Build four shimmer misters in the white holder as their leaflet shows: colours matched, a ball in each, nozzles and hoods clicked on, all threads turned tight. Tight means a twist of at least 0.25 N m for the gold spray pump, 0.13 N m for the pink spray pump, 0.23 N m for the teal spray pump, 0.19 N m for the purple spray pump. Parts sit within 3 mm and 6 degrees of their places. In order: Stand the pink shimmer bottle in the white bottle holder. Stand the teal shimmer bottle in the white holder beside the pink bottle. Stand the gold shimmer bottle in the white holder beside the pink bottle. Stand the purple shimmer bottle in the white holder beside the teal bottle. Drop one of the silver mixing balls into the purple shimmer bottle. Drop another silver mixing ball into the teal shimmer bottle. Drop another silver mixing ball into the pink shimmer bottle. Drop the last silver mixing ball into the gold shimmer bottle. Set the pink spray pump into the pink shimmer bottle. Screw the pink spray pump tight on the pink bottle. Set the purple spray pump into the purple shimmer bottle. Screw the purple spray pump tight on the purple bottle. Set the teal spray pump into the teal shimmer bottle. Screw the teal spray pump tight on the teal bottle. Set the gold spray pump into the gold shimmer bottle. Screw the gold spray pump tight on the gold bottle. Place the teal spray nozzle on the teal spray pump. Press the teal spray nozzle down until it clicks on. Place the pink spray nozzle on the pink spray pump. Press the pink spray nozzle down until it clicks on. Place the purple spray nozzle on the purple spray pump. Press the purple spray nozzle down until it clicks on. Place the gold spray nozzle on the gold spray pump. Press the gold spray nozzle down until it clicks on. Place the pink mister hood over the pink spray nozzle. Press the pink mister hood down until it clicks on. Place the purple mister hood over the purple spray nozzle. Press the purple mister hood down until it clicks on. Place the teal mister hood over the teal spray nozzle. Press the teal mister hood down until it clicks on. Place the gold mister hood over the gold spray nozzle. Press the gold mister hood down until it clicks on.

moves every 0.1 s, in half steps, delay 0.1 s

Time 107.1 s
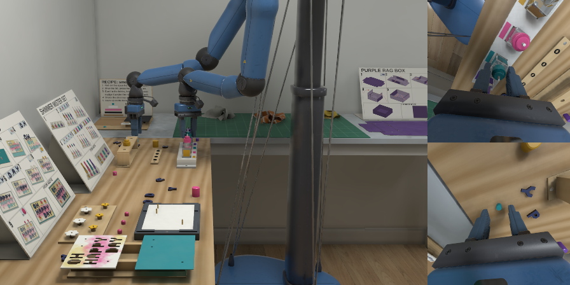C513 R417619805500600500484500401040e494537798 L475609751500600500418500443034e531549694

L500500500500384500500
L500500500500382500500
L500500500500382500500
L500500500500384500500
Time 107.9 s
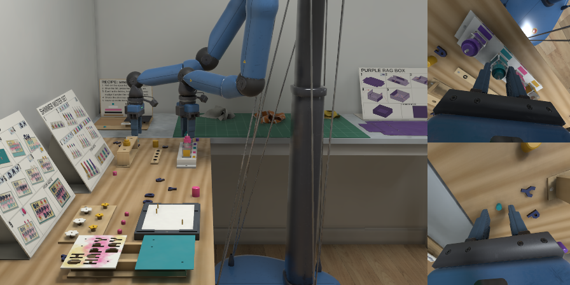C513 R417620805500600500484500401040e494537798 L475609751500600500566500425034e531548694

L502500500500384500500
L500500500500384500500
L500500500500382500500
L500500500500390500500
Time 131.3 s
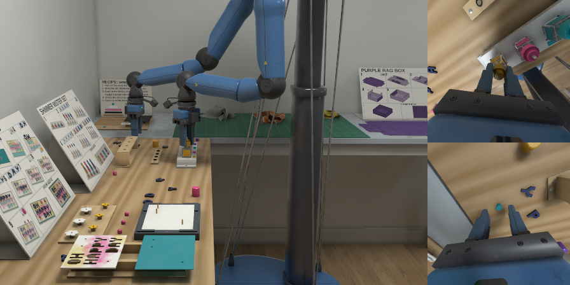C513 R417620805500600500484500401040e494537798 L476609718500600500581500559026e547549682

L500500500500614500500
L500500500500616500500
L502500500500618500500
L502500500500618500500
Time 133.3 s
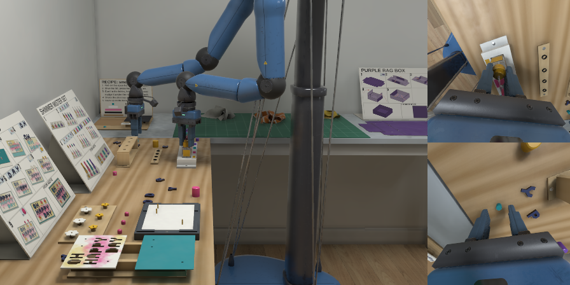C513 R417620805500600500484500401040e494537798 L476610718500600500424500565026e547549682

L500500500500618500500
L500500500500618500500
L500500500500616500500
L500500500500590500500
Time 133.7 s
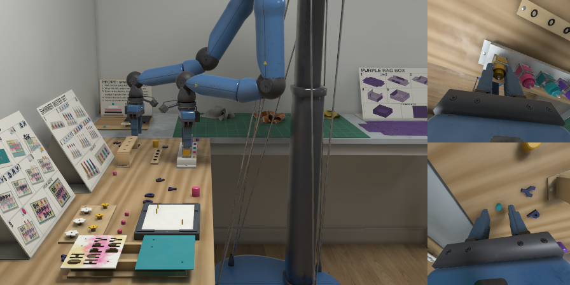C513 R417620805500600500484500401040e494537798 L476610718500600500503500600026e547549682

L500500500500542500500
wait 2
L500498500500500500510
L500498500500500500508
hold
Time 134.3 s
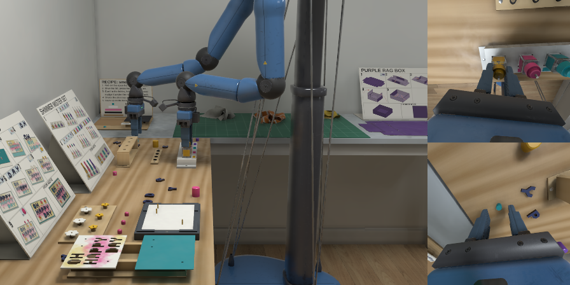C513 R417620805500600500484500401040e494537798 L476610718500600500522500598026e547549682

hold
hold
hold
L502500500500492500500
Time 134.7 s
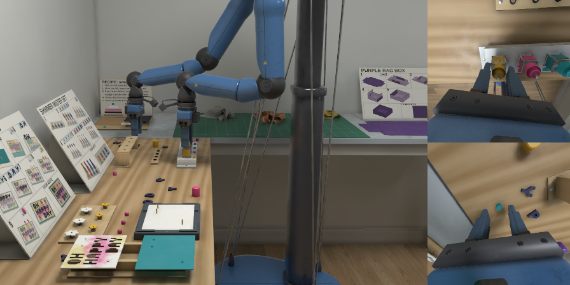C513 R417619805500600500484500401040e494537798 L476610718500600500522500598034e547549682

L502500500500452500500
L500500500500408500500
L500500500500386500500
L500500500500384500500
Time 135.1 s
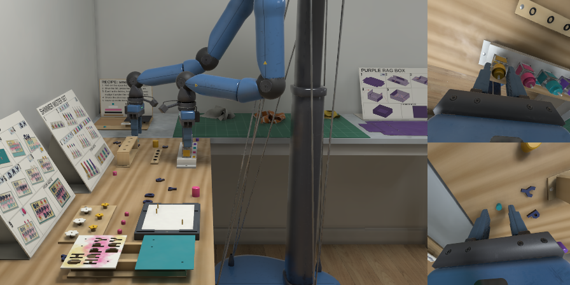C513 R417620805500600500484500401040e494537798 L476610718500600500463500593034e547549682

L500500500500384500500
L500500500500390500500
L500498500500432500500
L502498500500478500500
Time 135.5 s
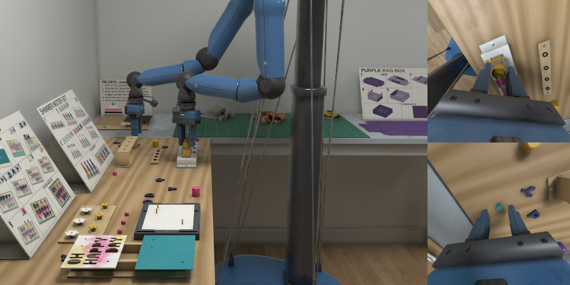C513 R417620805500600500484500401040e494537798 L476610718500600500410500545034e547549682

hold
L500500500
R500500500500500500487 L500500500500500500484
hold
hold
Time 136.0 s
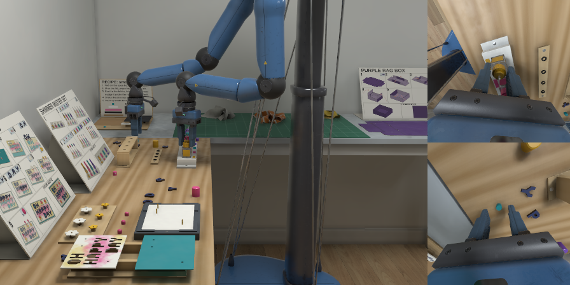C513 R417620805500600500484500401040e494537798 L476610718500600500410500543034e547549682

R500498500
hold
hold
R500504500 L500500500500508500500
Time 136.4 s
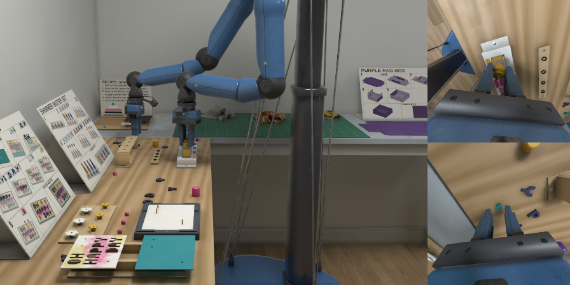C513 R417619805500600500484500401027e494537798 L476610718500600500410500543026e547549682

R502520498 L500500500500550500500
R502536498 L500500500500594500500
R500534500 L500500500500612500500
R500522500 L500500500500616500500
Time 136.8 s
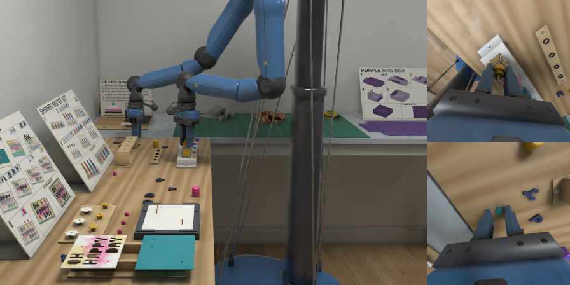C513 R418625805500600500484500401027e492536798 L476610718500600500440500580026e547549682

R500510500 L500500500500618500500
L502500500500610500500
L502500500500570500500
hold
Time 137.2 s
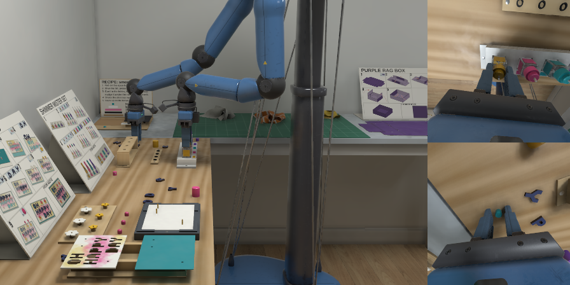C513 R417627805500600500484500401027e490535798 L476610718500600500519500598027e547549682

L500498500500506500500
hold
R502500500500500500479 L500498500500502500514
hold
hold
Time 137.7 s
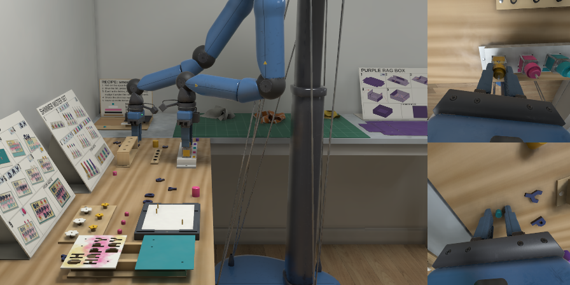C513 R418627805500600500484500401025e491535798 L476610718500600500521500598034e547549682

L500500500
hold
hold
R500496498 L500496500500498500500
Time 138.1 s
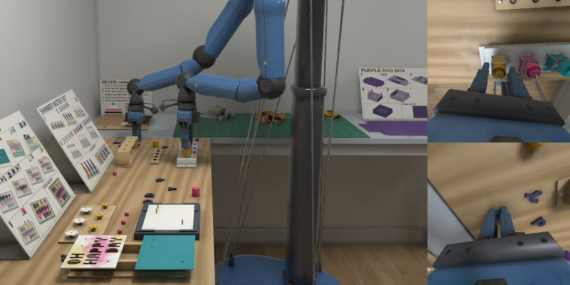C513 R418627805500600500484500401013e491535798 L476610718500600500522500598040e547549682

R505480493 L496474496500488500500
R516464484 L487454491500470498500
R540456465500496500500 L466452480500438496500
R561452447500494498500 L446460468502410496500
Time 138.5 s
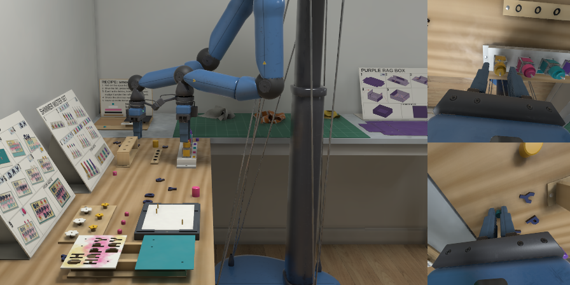C513 R422620801499600500485500401013e499540796 L472602715502600500496500600040e544549684

R571456436500494498500 L433474461501398494500
R573460434500494498500 L427490458501398494500
R573464434500494498500 L423502456504398496500
R573468432500494500500 L423510458504396496500
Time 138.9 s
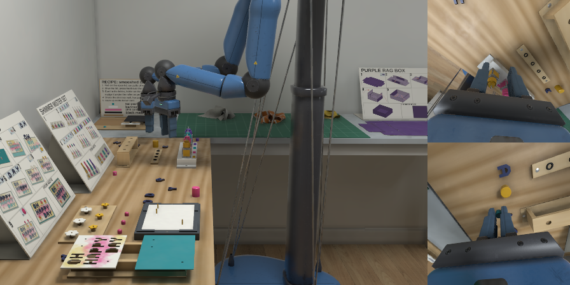C513 R435612788500600500489500401013e513545793 L458599708504600504433500575040e535549687

R575470431500492500500 L423516460504396498500
R575470433498492498500 L425518460504396500500
R577472431498494498500 L425522458504396500500
R577474431500494498500 L425524458506396501500
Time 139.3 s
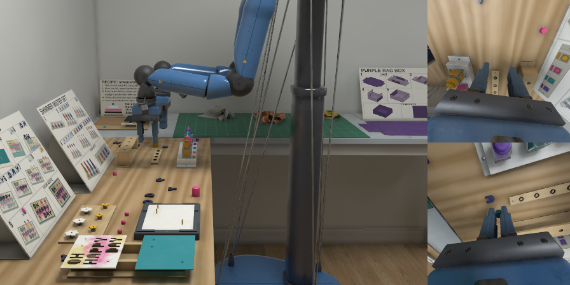C513 R454604771499600500495500400013e531549792 L439604698500599511400501494040e519547687

R577476431500494498500 L425528460504396504500
R575480431500494498500 L427532460504396504500
R569486436498494500500 L427538460505396506500
R562492445498494500500 L433542461503402506500
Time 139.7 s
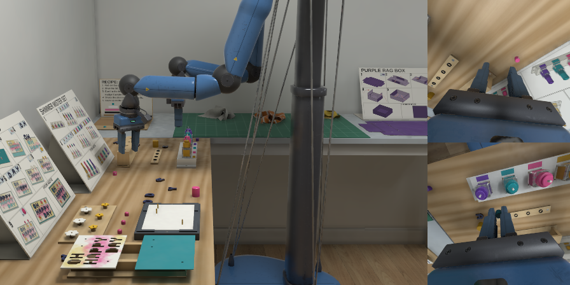C513 R468600758500600501499501400013e538549793 L424610690491599511428501431040e511545685

R542502463 L451540471500430504500
R522512480 L468536483500460504500
R507510493500500498500 L485522492500482502500
hold
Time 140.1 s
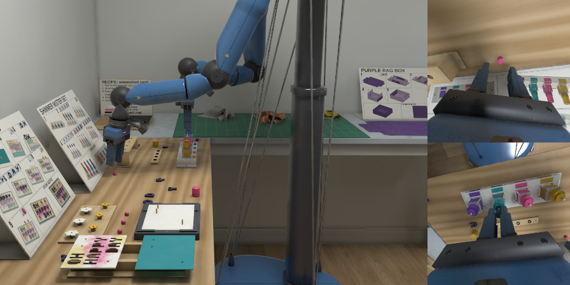C513 R475601751500600500501500400013e541549796 L414619684484599506467501406040e501541684

R500500500
hold
hold
hold
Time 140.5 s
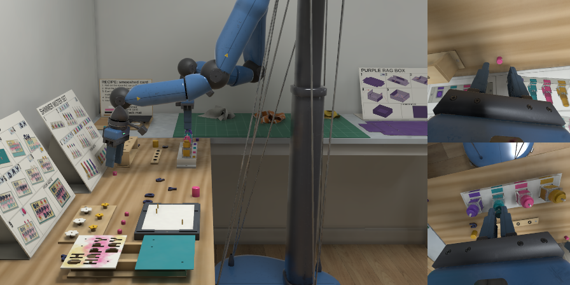C513 R475601751500600500501500400013e541549796 L414619684484599506467501406040e501541684

R500502498 L500522500498500500487
R500504498 L500540500
R500508500 L500536502
R500514500 L500522502
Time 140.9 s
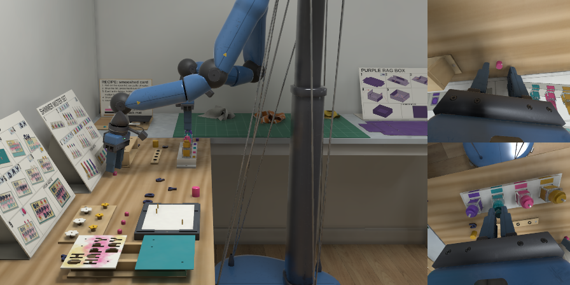C513 R475602751500600500501500400013e541549795 L414625684484599505467500406027e499540684

R502518502 L502512500
R502524502
R502528502
R502526502
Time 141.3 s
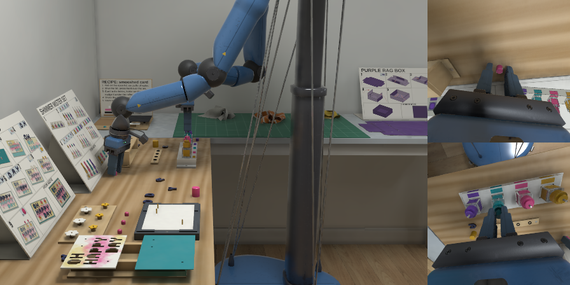C513 R476604751500600500501500400013e541549795 L415626684484599505467500406027e498539684

R500516500
R500514500 L498500500
R500506500
R500498500
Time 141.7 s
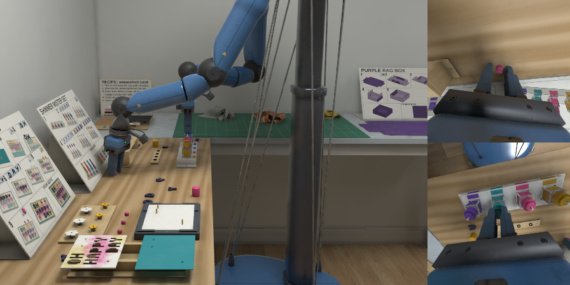C513 R476604751500600500501500400013e541549796 L415626684484599505467500406027e498540684

R500496500
hold
hold
hold
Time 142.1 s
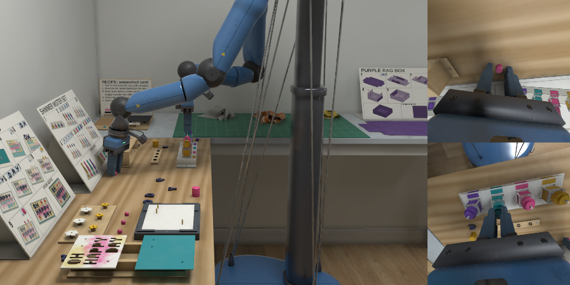C513 R475604751500600500501500400013e541549796 L414626684484599505467500406027e498540684

hold
hold
hold
hold
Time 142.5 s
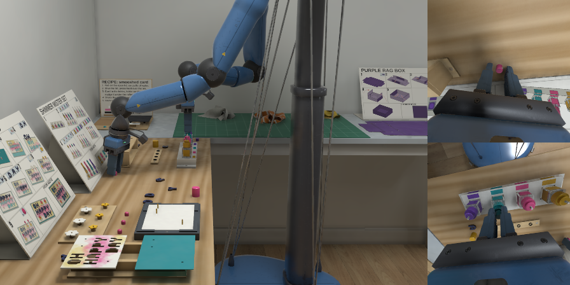C513 R476604751500600500501500400013e541549796 L414626684484599505467500406027e498540684

hold
hold
R500500500500500500510
R500500500500500500507
hold
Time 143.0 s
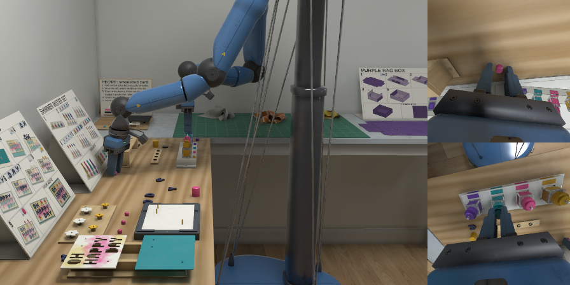C513 R476604751500600500501500400013e541549796 L414626684484599505467500406027e498540684

hold
R500498500
R500490500
R500480500
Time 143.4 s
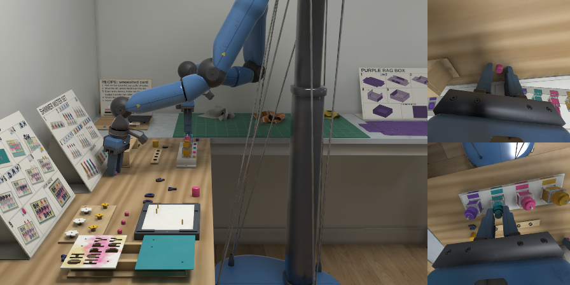C513 R475603751500600500501500400020e541549796 L414626684484599505467500406027e498540684

R500480500
R500486500
hold
hold
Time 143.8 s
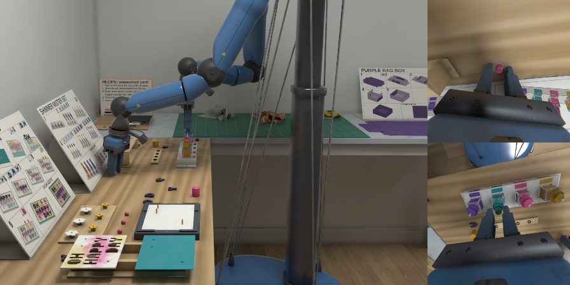C513 R475600751500600500501500400020e541549795 L414626684484599505467500406027e498540684

hold
R500500500500500500480
hold
hold
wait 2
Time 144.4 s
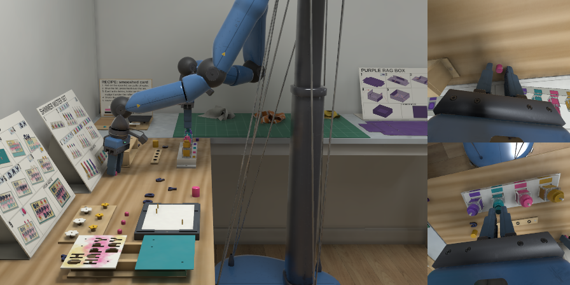C513 R475600751500600500501500400004e541549795 L414626684484599505467500406027e498540684

hold
R500502500
R500508500
R500514500
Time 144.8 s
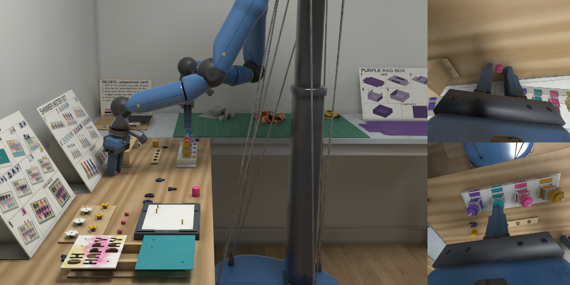C513 R475601751500600500501500400000e541549795 L414626684484599505467500406027e498540684

R500518500
R502522502
R500526502
R500528502
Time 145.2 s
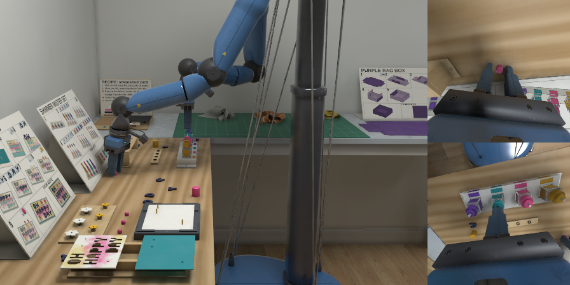C513 R475601751499600500501500400000e541549795 L415626684484598505467500406027e498539684

hold
R500520502
R500504502
R502494502
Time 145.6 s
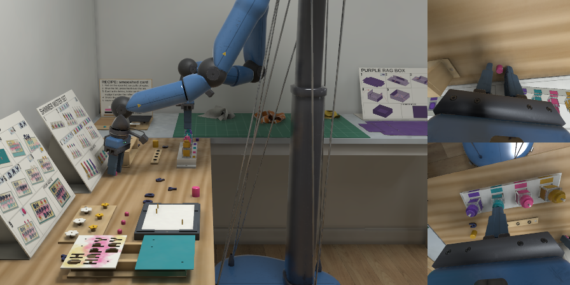C513 R475601751500600500501500400000e541549795 L415626684484599505467500406027e498539684

R502492500
R502494500
hold
hold
